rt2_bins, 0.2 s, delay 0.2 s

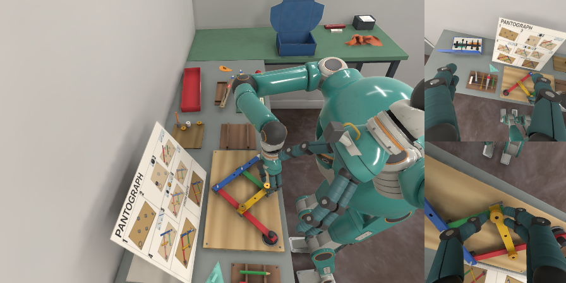R 346 77 60, 0 0 -100, -38 93 0, 28, tips 0 -23 146, 12 22 147, -12 22 147. L 378 376 435, 68 -2 -73, 3 -100 6, 126, tips 0 75 145, 12 -74 147, -12 -74 147. Base. Camera 505 652 809, 3 -73 -68, -100 2 -6

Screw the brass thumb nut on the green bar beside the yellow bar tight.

0 129 128 128 128 128 218 197 128 128 128 128 128 128 128 128 128 128 128 128 128 128 128 0 128 128 128 128 128 128 128 128 128 128 128 128
